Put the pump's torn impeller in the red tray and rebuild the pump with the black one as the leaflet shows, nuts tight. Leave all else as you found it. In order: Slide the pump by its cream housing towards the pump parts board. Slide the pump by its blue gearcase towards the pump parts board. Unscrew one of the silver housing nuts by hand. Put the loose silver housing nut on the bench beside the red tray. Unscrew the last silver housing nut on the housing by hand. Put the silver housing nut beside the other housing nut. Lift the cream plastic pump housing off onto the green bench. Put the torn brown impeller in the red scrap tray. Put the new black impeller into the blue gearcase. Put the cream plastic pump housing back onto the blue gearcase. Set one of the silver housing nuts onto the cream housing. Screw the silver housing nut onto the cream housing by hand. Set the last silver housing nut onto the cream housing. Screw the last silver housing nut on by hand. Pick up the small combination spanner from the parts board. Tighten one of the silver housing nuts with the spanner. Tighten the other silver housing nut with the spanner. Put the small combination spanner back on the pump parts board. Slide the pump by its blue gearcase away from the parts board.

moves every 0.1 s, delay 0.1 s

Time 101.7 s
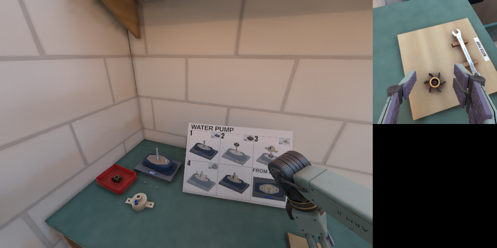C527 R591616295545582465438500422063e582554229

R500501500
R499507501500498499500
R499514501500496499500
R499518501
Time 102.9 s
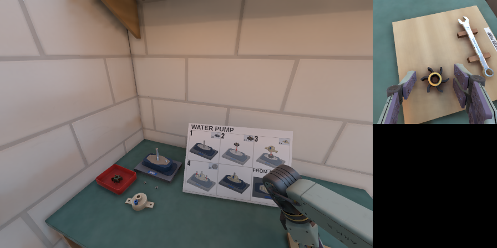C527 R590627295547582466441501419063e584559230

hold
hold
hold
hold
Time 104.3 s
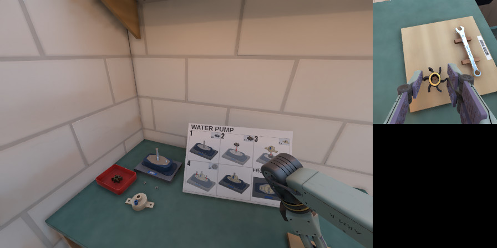C527 R585614298549582471448501415042e582553232

R442485527500477500500
R438488529500475500500e500495542
R439490529500475500500e498499549
R437490530499475501500e495497553
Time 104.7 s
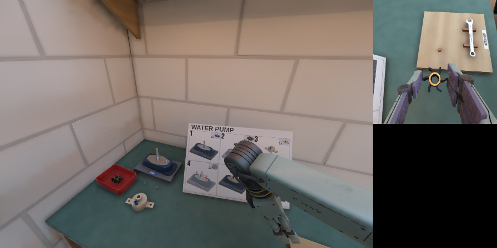C527 R561607309557582488479501402042e582551248

R438490530499475501500e489492554
R439489530500475501500e483489554
R438489532500474501500e479489554
R440490534500475501500e476490551
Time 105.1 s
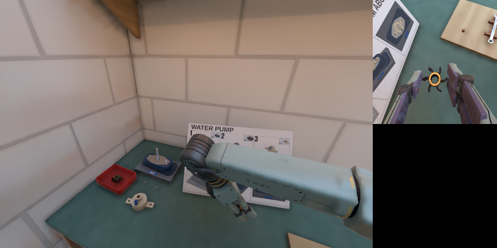C527 R538603319557582506510500401042e578548265

R442490538500474500500e473492549
R444489542500474500500e472495546
R448489546500474501500
R450489550500474501500
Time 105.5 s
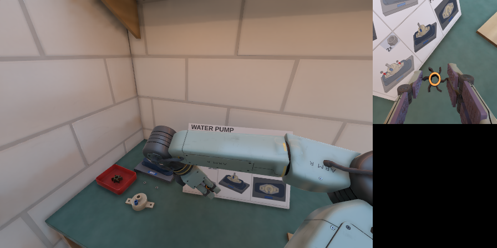C527 R512598337551582527549499413042e564544289

R452489552501474501500
R453489553501474501500
R455490552501475501500
R455490553501475501500
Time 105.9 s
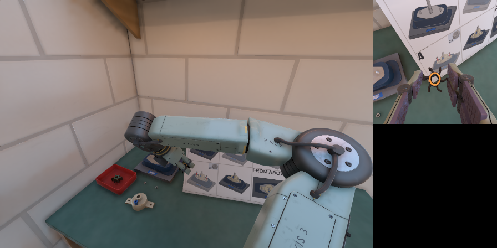C527 R492593357537582543576499436042e553545302

R454490554501474500500
R454490554501474500500e477524532
R456495551501475501500e479530531
R460502547501477501500e480525525
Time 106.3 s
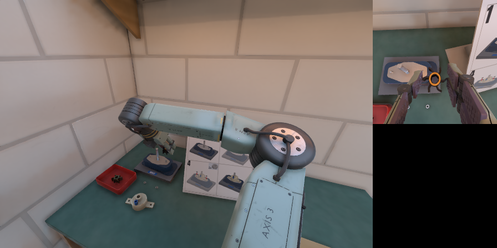C527 R473589379519582553594499467042e543553314

R473513533502484500500
R484520519502491500500
R494519508501496501500
R498511503
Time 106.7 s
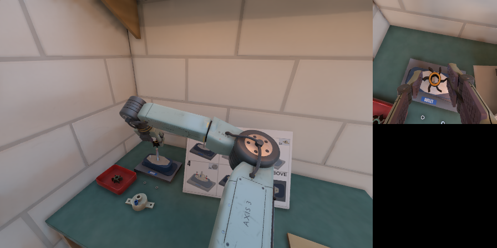C527 R463594390509582556599499485042e539557319

R500505500
hold
hold
hold
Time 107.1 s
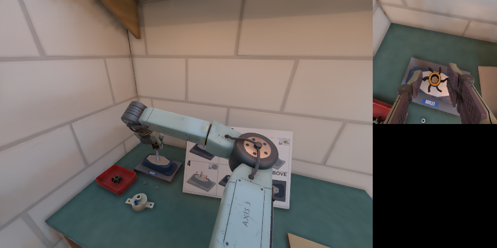C527 R462597391508582557599500486042e539559319

R501501501
R501502500
R501506500
R500510500
R500517500
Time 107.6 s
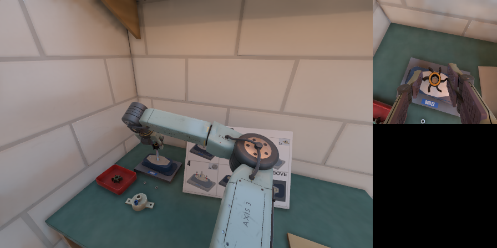C527 R463598391508582557599500486042e540560319

R500524500
R500528500
R501523500
R500511500
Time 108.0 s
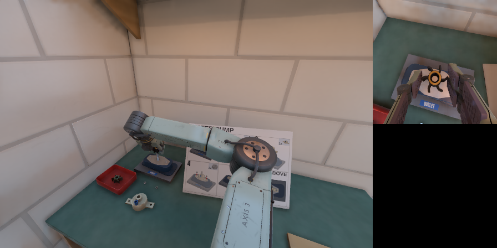C527 R463607391508582557599500486043e541564320

R500503500500500500497
R500500500500500500505
R500500500
R500502500501501500500
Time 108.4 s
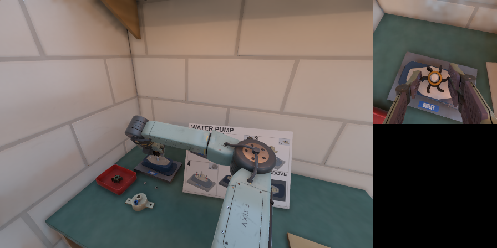C527 R463609391508582557599500486046e541565320

R500504500503503499500
R500505500504504499500
R499505500503503499500
R500506499
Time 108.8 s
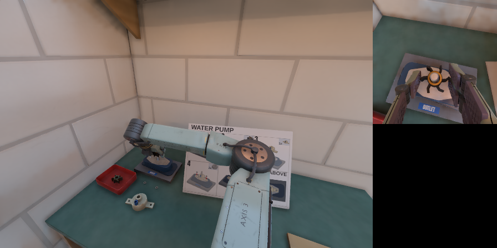C527 R463611391511580560598500482047e540565321

R500506500
R500506500
R500506500
R500506500
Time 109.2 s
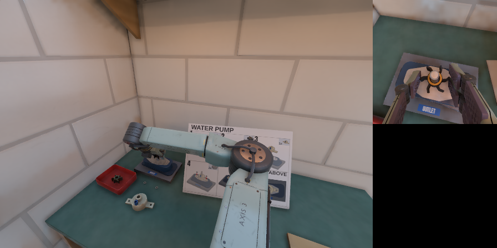C527 R463613391511579560598500482047e540566321

R500506500
R500506500
R500505500
hold
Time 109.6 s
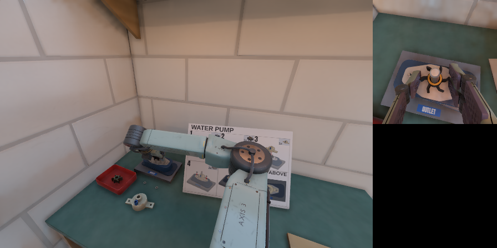C527 R463616391511579560598500482047e540567321

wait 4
R499499500
hold
hold
R500500500500500500510
R500500500500500500507
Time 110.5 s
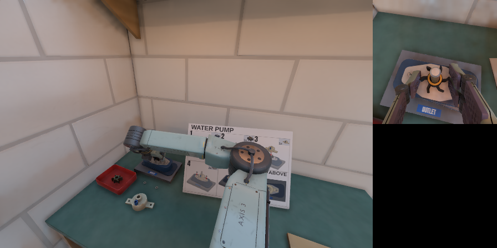C527 R462616391511579560598500482047e540567321

hold
hold
hold
hold
R500490500
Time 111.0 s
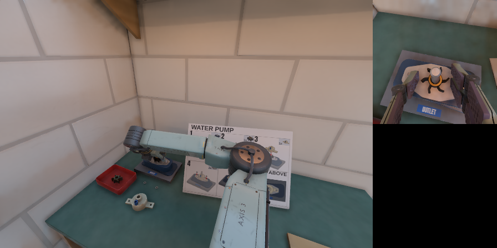C527 R462616391511579560598500482054e540567321

R500479500
R500472500
R499472498500500500522
R498477490500495500500
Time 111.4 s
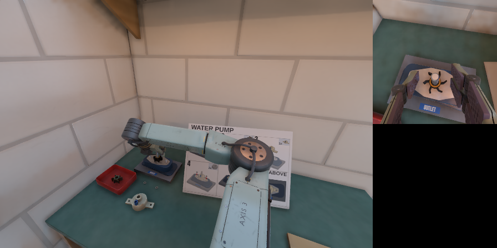C527 R462606391511579560598500482054e539562320

R496482479500489500500
R493496462499481500500
R489510448498473500500
R487520441498469500500
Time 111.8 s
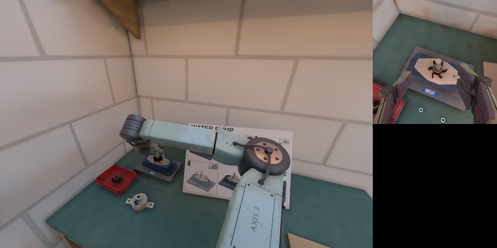C527 R460603379499580560600500502076e545561317

R487523440498469500500
R487524440498469500500
R488523442498470500500
R490520450498474500500
